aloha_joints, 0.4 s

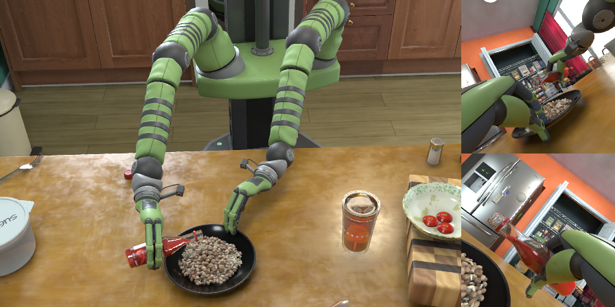R joints 10 67 -17 43 140 21 -153, 1012 -440 69, 70 -8 -71, 71 4 70, 22, tips 15 24 148, 23 64 142, 6 58 143. L joints -33 83 -26 50 -24 -30 28, 893 -239 27, 57 -44 -69, -55 43 -72, 8, tips 15 -26 147, 23 -49 144, 6 -50 144. Torso joints 365. Camera 1958 -346 1139, -77 8 -63, 13 99 -3
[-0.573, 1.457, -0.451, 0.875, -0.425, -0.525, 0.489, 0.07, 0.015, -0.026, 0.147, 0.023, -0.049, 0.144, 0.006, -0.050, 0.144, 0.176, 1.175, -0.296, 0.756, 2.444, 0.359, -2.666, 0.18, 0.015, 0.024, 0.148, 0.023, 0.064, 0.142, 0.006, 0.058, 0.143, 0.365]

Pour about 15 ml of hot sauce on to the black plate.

[-0.573, 1.457, -0.451, 0.875, -0.426, -0.524, 0.490, 0.00, 0.015, -0.029, 0.147, 0.022, -0.047, 0.143, 0.006, -0.048, 0.143, 0.171, 1.175, -0.304, 0.761, 2.465, 0.368, -2.685, 0.06, 0.018, 0.052, 0.145, 0.021, 0.047, 0.138, 0.006, 0.046, 0.139, 0.365]
